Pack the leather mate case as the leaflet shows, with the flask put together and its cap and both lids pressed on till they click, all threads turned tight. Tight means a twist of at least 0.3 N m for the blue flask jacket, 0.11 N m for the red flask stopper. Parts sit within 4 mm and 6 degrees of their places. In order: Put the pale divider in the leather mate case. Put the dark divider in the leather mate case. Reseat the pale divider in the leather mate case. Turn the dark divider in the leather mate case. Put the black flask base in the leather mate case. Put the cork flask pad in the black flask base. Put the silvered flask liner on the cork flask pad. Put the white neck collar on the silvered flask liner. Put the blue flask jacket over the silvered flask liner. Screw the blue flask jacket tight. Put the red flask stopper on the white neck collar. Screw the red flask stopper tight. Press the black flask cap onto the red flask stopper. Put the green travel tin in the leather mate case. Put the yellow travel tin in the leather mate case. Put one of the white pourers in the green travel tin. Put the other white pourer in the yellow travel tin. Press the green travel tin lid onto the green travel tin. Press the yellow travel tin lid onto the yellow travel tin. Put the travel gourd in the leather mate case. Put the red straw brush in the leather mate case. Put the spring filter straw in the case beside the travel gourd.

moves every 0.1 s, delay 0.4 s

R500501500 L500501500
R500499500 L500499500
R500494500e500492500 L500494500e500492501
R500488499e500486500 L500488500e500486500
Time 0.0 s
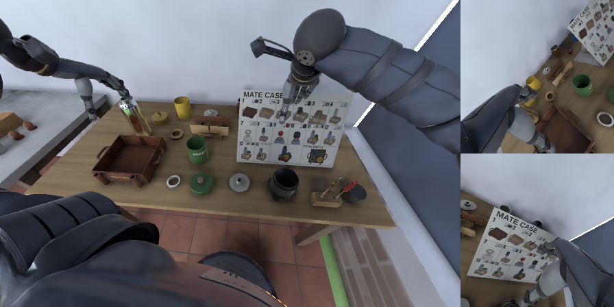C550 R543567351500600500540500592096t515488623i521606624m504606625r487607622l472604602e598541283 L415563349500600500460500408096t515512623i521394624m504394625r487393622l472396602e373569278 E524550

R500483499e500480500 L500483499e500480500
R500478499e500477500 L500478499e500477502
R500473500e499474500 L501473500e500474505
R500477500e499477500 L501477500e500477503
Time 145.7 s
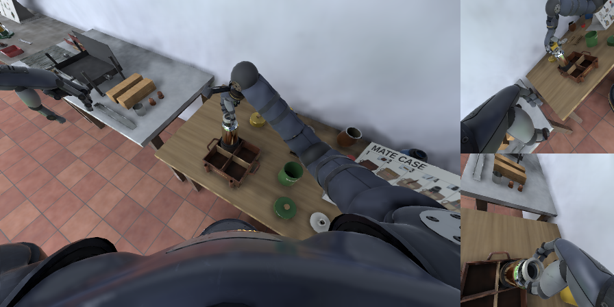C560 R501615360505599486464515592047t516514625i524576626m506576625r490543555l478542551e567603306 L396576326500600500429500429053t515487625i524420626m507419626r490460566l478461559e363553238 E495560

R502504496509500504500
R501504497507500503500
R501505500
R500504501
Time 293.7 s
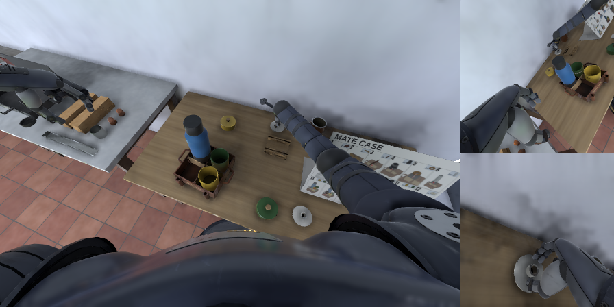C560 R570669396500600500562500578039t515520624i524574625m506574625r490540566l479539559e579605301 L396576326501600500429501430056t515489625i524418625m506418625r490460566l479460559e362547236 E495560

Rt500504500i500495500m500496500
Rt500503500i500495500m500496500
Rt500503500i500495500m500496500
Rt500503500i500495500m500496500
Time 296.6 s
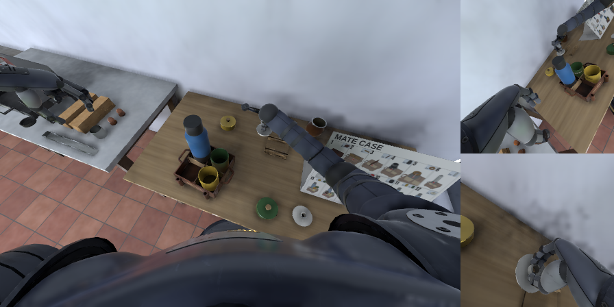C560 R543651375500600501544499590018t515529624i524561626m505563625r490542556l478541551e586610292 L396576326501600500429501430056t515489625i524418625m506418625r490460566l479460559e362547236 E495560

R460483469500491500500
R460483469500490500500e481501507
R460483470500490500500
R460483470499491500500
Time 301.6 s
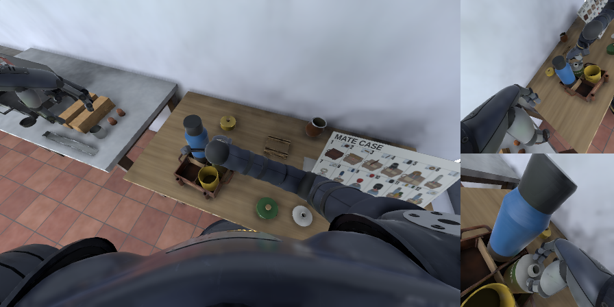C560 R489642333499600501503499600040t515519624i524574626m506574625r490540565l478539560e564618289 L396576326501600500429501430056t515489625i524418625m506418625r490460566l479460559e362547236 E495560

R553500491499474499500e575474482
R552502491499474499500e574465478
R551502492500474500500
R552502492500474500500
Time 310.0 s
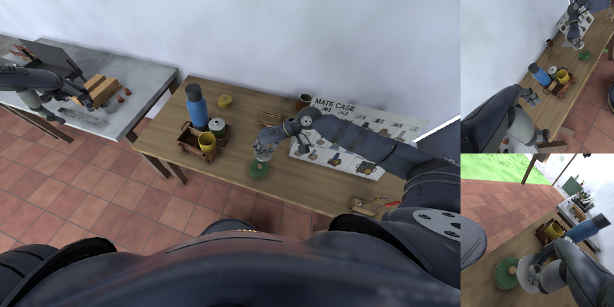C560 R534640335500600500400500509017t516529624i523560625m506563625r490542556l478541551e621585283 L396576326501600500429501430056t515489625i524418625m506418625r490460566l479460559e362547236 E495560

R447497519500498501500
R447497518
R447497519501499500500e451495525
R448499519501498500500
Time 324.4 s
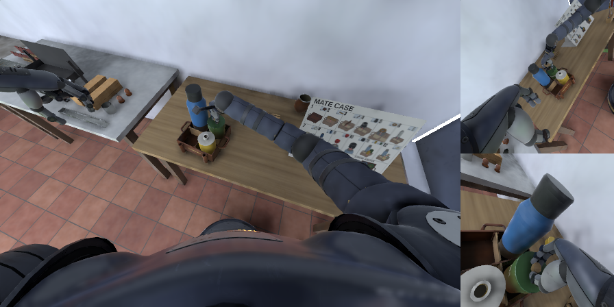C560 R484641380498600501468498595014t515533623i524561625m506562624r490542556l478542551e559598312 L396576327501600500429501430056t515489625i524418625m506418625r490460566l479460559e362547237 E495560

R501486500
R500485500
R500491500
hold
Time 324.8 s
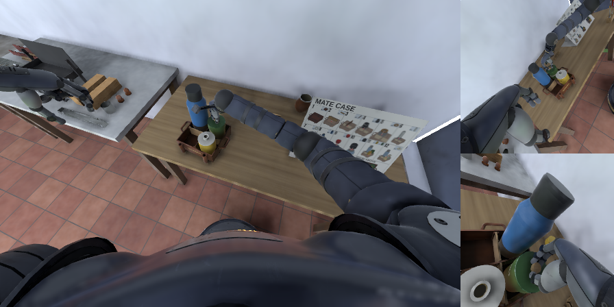C560 R485640379499600500469500595014t515533623i524561625m506562624r490542556l478542551e561597311 L396576326501600500429501430056t515489625i524418625m506418625r490460566l479460559e362547236 E495560

hold
hold
hold
R501507499
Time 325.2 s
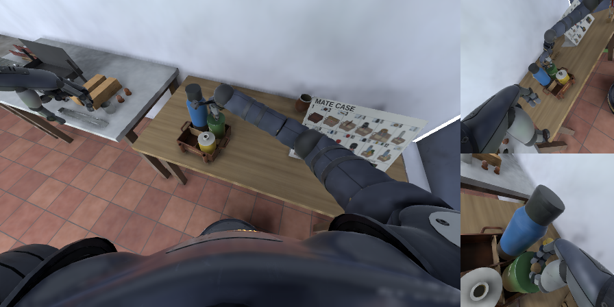C560 R485635379499600500468500595014t515533623i524561625m506562624r490542556l478542551e561596312 L396576326501600500429501430056t515489625i524418625m506418625r490460566l479460559e362547236 E495560

R501514499
R501514500500500499500
R500510500
hold
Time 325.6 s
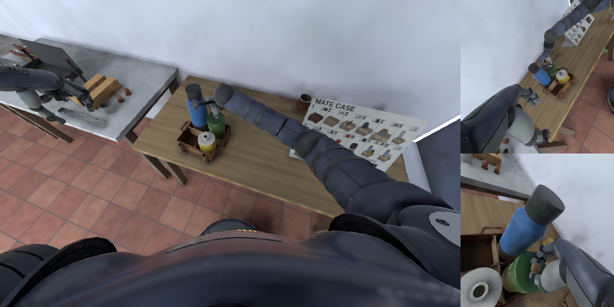C560 R485635379499600500468499595014t515533623i524561625m506562624r490542556l478542551e561596312 L396576326501600500429501430056t515489625i524418625m506418625r490460566l479460559e362547236 E495560

hold
hold
hold
R500502500t501508498i499497499m500497499
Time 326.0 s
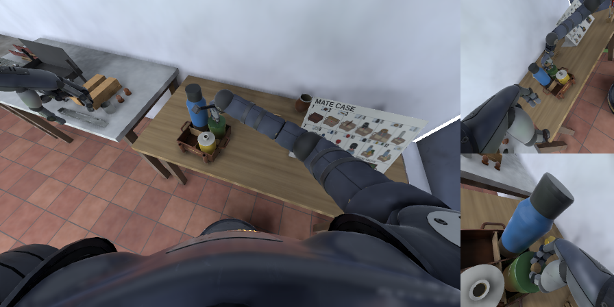C560 R485640379500600500468500595014t515533623i524561625m506562624r490542556l478542551e561597311 L396576326501600500429501430056t515489625i524418625m506418625r490460566l479460559e362547236 E495560

Rt500499500i500499500m500499500
R500501500t500499500i500501500m500501500
Rt500497500i500503500m500503500
Rt500497500i500504500m500504500
Rt500493500i500508500m500508500r500499502l500499501
Rt500492500r500497503l501497503
Rt500492500r500499506l500499504
Rt500496500i499502500r500500504l500499503
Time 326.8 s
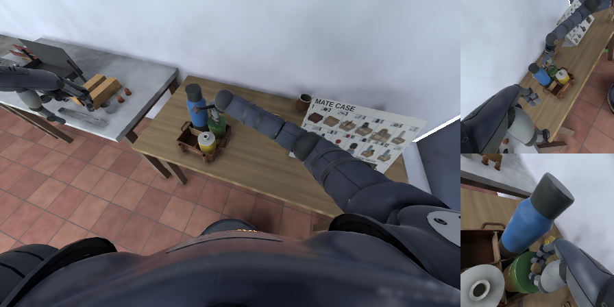C560 R485640379500600500468500595020t515530624i524564625m506565625r490542556l478542551e560597311 L396576326501600500429501430056t515489625i524418625m506418625r490460566l479460559e362547236 E495560

Rt500499501r500499503l501499505
R501500500r500500502l501499504
R501498500r500500502l501500504
R500498500r500500502l500500502
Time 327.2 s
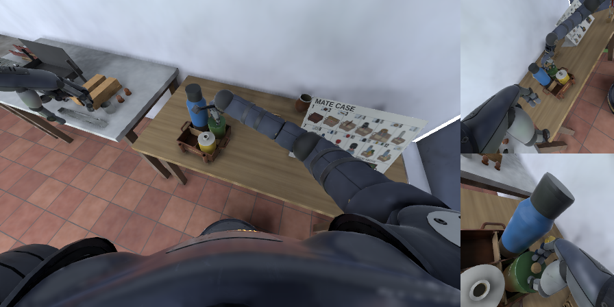C560 R485640379500600500468500595034t515522624i524571625m506572625r490540560l478540554e560597311 L396576326501600500429501430056t515489625i524418625m506418625r490460566l479460559e362547236 E495560

Rr500500502
hold
hold
R500488500
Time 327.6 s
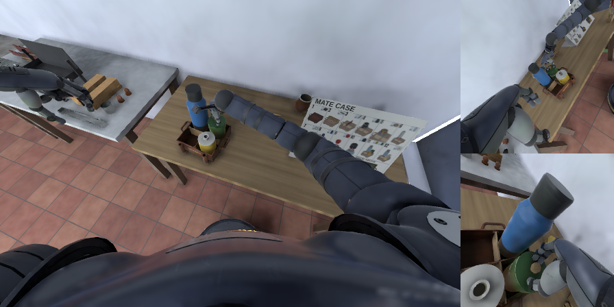C560 R485640379500600500468500595036t514521625i523572625m506572625r490540564l479539559e561597311 L396576326501600500429501430056t515489625i524418625m506418625r490460566l479460559e362547236 E495560

R503477500r500500501
R517481505500503500500
R532493509500505500500
R542505513500507500500e527498498
R546515514499508500500
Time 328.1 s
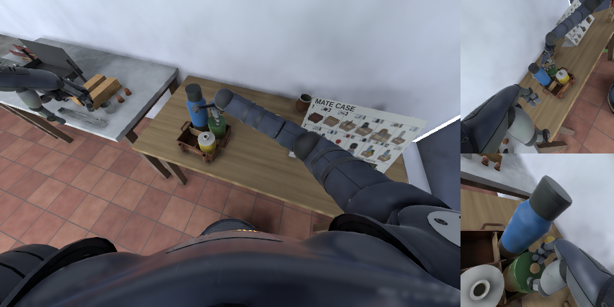C560 R485637379500600500468500595036t514521625i523572625m506572625r490540565l478539560e561597311 L396576326501600500429501430056t515489625i524418625m506418625r490460566l479460559e362547236 E495560

R547518514500508500500
R546519513500508500500
R546519514500508500500
R547519514500508500500
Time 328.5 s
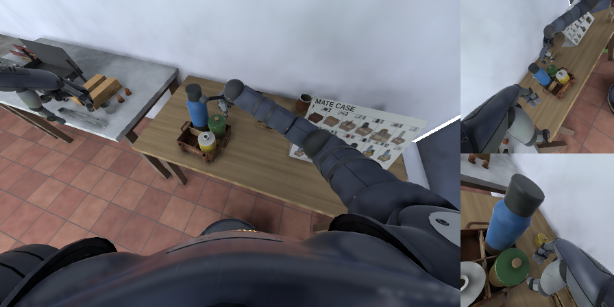C560 R497633382500600500475500597036t515521625i523572625m506572625r490540566l479539560e569595312 L396576326501600500429501430056t515489625i524418625m506418625r490460566l479460559e362547236 E495560

R546518514500508500500
R544519513500507499500e516498495
R535515511501506499500
R525510508501504500500
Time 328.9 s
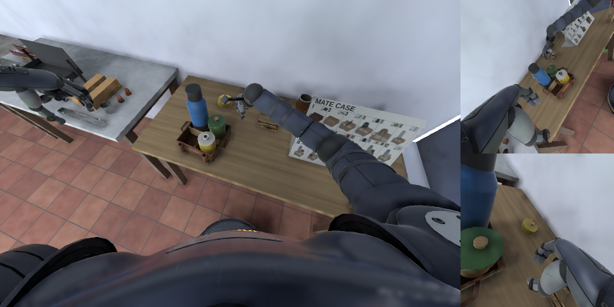C560 R517641389500600500487500599036t515521625i523572625m506572625r490540566l479539560e579597308 L396576326501600500429501430056t515489625i524418625m506418625r490460566l479460559e362547236 E495560

R513506503500502500500
hold
R500501500
hold
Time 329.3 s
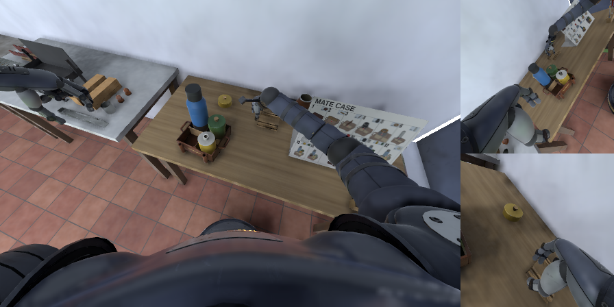C560 R537648394500600500499500600036t515521625i523572625m506572625r490540566l479539560e586597305 L396576326501600500429501430056t515489625i524418625m506418625r490460566l479460559e362547236 E495560

B501500501
B508500505
B520500512
B534501521
L498504505 B546501529
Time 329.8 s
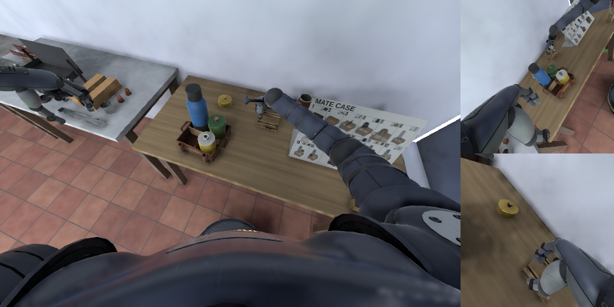C560 R539649395500600500500500600036t515521625i523572625m506572625r490540566l479539560e587597305 L396576326501600500429501430056t515489625i524418625m506418625r490460566l479460559e362547236 E495560

R498504504 B554502533
B558502535
B558502535
B554502532
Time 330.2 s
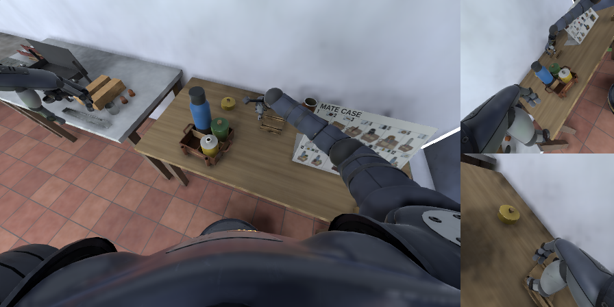C560 R539648396500600501500499600036t515521625i523572625m506572625r490540566l479539560e585597310 L396576327501600501429501430056t515489625i524418625m506418625r490460566l479460559e361547238 E495560

B547501529
B536501521
B522501514
L502499496 B508500506
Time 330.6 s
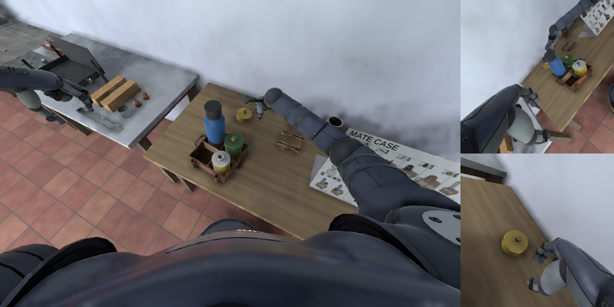C560 R539649395500600500500500600036t515521625i523572625m506572625r490540566l479539560e586597304 L396576326501600500429501430056t515489625i524418625m506418625r490460566l479460559e362547236 E495560

R502498496 L502498495
hold
hold
hold
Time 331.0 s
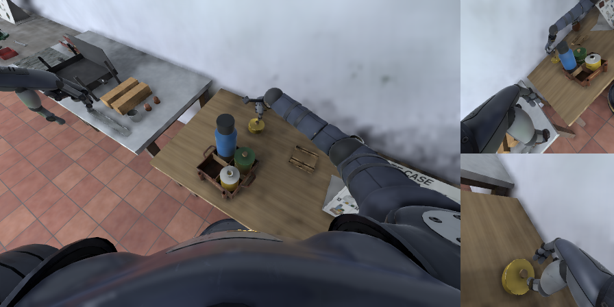C560 R539650394501600499500501600036t515521625i523572625m506572625r490540566l479539560e587596303 L396577326501600499429500430056t515489625i524418625m506418625r490460566l479460559e363546234 E495560

hold
hold
hold
R500500499
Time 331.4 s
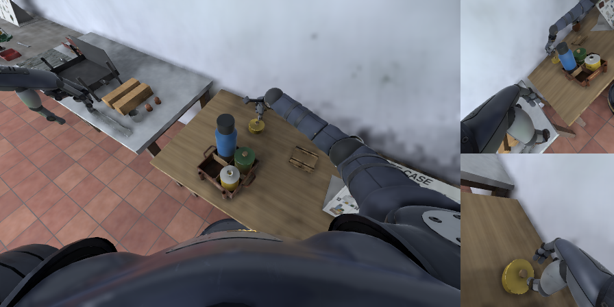C560 R539649395500600500500500600036t515521625i523572625m506572625r490540566l479539560e586597305 L396576326501600500429501430056t515489625i524418625m506418625r490460566l479460559e362547237 E495560

hold
R500504501
R501512500
R501521499
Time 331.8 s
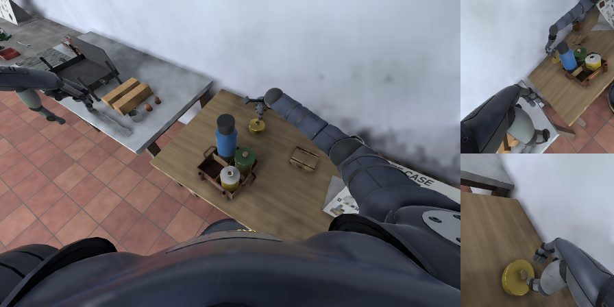C560 R539649395500600500500500600036t515521625i523572625m506572625r490540566l479539560e586597305 L396576326501600500429501430056t515489625i524418625m506418625r490460566l479460559e362547236 E495560

R500528499500501500500
R500530499
R501525500
R500517500
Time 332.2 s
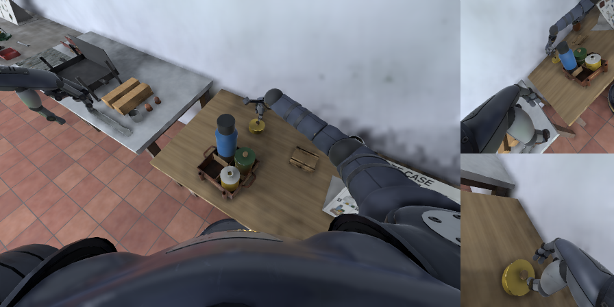C560 R540651395501600500500500600036t515521625i523572625m506572625r490540566l479539560e586597304 L396576326501600500429501430056t515489625i524418625m506418625r490460566l479460559e362547236 E495560

R500508500
hold
R500501500
Rt500506500i500496501m500496501
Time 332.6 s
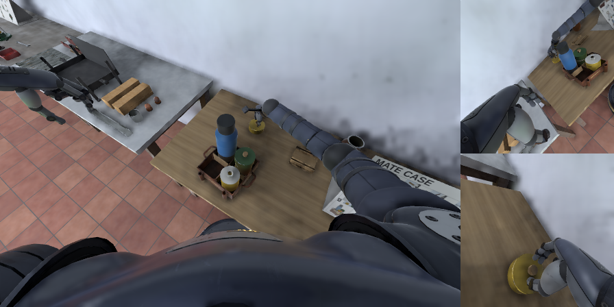C560 R540663395500600500501500600036t515521625i523572625m506572625r490540566l479539560e582601303 L396576326501600500429501430056t515489625i524418625m506418625r490460566l479460559e362547236 E495560

hold
Rt500505500i500495500m500495500
Rt500505500i500493500m500494500
Rt500505500i500493500m500494500
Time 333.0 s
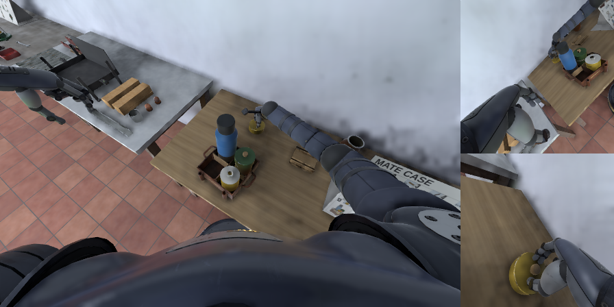C560 R540664395501600500501500600035t515522625i523572625m506572625r490540566l479539560e582601303 L396576326501600500429501430056t515489625i524418625m506418625r490460566l479460559e362547236 E495560

Rt500505500i500494500m500495500
Rt500505500i500493500m500494500
Rt501504499i500496499m500498499
Rt501511496i499495497m500496497r500501498l500501498
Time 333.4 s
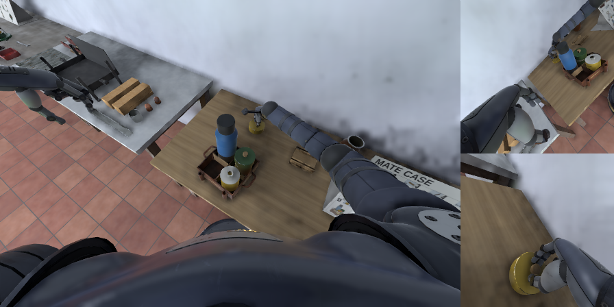C560 R540664395501600500501500600021t515529625i523564626m506565626r490540566l479539560e582601303 L396576326501600500429501430056t515489625i524418625m506418625r490460566l479460559e362547236 E495560

Rt502518494i498493497m500493496r500500497l501500497
Rt502518494i498492497r500500497l501501497
Ri499491497m500492497r500500497l501501497
Rr500500497
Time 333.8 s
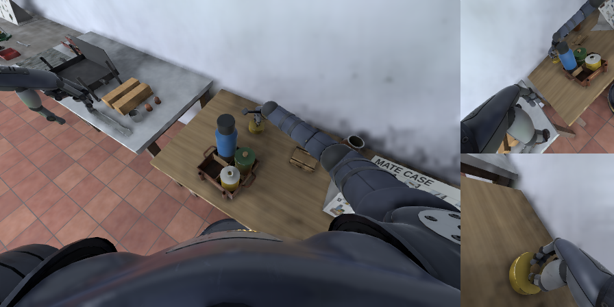C560 R540664395501600500501500600015t515531625i524560626m506562625r490540566l478539559e582601303 L396576326501600500429501430056t515489625i524418625m506418625r490460566l479460559e362547236 E495560

Rr500500497l500500498
Rr500500497l500500498
R500498500
R500486500r500501497l500501498
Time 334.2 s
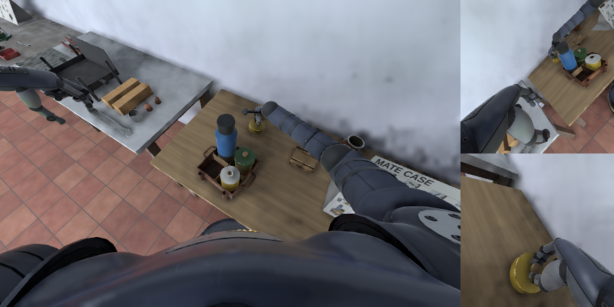C560 R540664395501600500501500600014t515532624i524560625m506562625r490540562l479540556e582601303 L396576326501600500429501430056t515489625i524418625m506418625r490460566l479460559e362547236 E495560

R501471499
R501458497
R500450494r499501499l500501499e518484504
R499448489499501500500e519482504
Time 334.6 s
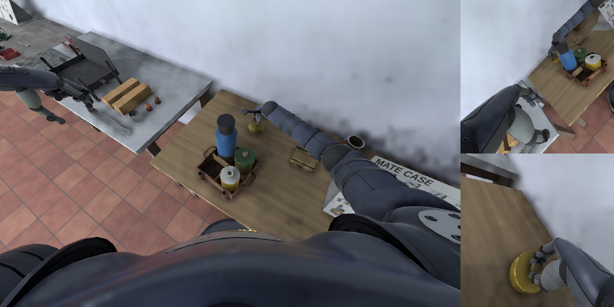C560 R539662395501600500501500600014t515532624i524560625m506562625r490540558l479540553e583601303 L396576326501600500429501430056t515489625i524418625m506418625r490460566l479460559e362547236 E495560

R499449484
R498453476499501500500r500502499
R498457469499502500500
R498466460499503500500
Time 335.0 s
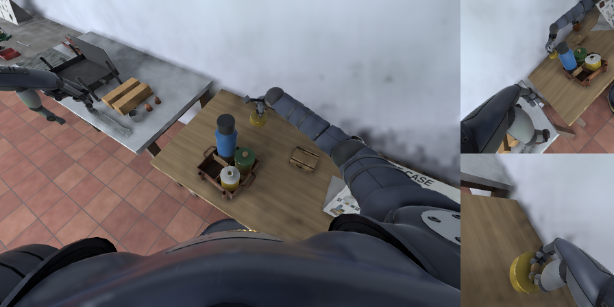C560 R539641392500600500501500600014t515532624i524560625m506562625r490542557l478542551e590595304 L396576326501600500429501430056t515489625i524418625m506418625r490460566l479460559e362547236 E495560

R497475453499503500500
R496484449499503500500
R494489447499504500500e512501490
R489492447499504500500e505502494
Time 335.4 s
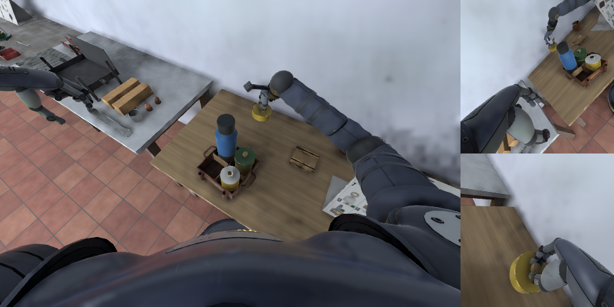C560 R539622379500600500504500600014t515532624i524560625m506562625r490543556l478542551e597591302 L396576326501600500429501430056t515489625i524418625m506418625r490460566l479460559e362546236 E495560

R484492448499504500500e497506498
R479492450499504500500e487509503
R475492453499504500500e478510509
R473493459498503500500e478496519
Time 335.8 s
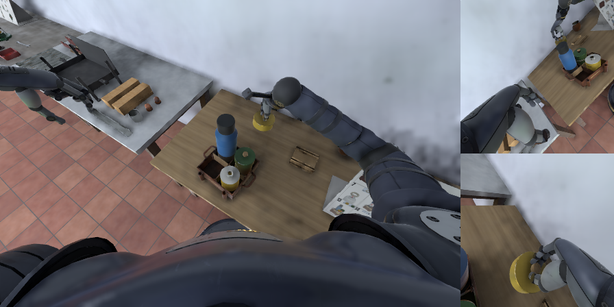C560 R536615359500600500509500600014t515532624i524560625m506562625r490543556l478542551e602592298 L396576326501600500429501430056t515489625i524418625m506418625r490460566l479460559e362547236 E495560

R472494464498503500500e485464534
R469495465499503500500e483438546
R466497464499504500500e468430548
R465505463499504499500e453443540
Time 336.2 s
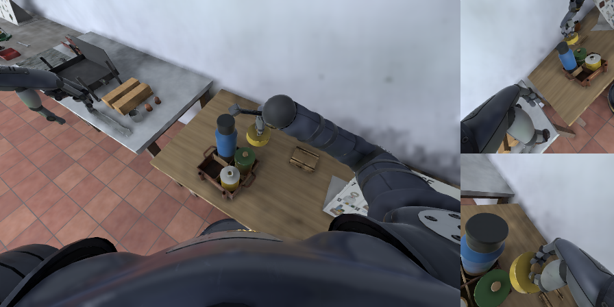C560 R526611336500600500515500599014t515532624i524560625m506562625r490543556l478542551e596594301 L396576326501600500429501430056t515489625i524418625m506418625r490460566l479460559e362547236 E495560

R465516465499504499500e444466527
R471529470e450483516
R480541480499502500500e461489509
R490544489e473492505
